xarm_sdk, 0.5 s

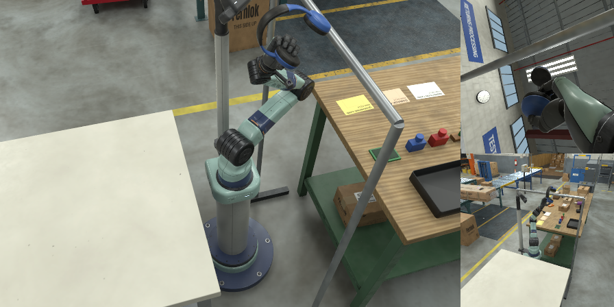R 181 105 1520, 85 -28 44, -19 62 76, 28, tips 14 21 124, 22 64 125, 4 65 125, -13 67 121, -28 62 109. Camera 1057 -311 2244, -62 17 -77, 27 96 0
arm.set_servo_cartesian([181.1, 105.4, 1520.3, 60.0, 28.5, 56.7])
arm.set_gripper_position(248)
arm.move_thumb(14.2, 21.2, 124.1)
arm.move_index(21.7, 63.6, 124.9)
arm.move_middle(4.0, 64.9, 125.0)
arm.move_ring(-13.1, 67.3, 121.1)
arm.move_little(-28.0, 61.7, 109.0)

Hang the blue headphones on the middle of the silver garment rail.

arm.set_servo_cartesian([166.6, 128.8, 1543.5, 54.5, 31.2, 58.5])
arm.set_gripper_position(116)
arm.move_thumb(14.4, 54.4, 113.0)
arm.move_index(20.7, 47.6, 119.9)
arm.move_middle(4.2, 55.1, 121.3)
arm.move_ring(-13.0, 64.6, 120.3)
arm.move_little(-26.9, 60.7, 109.0)
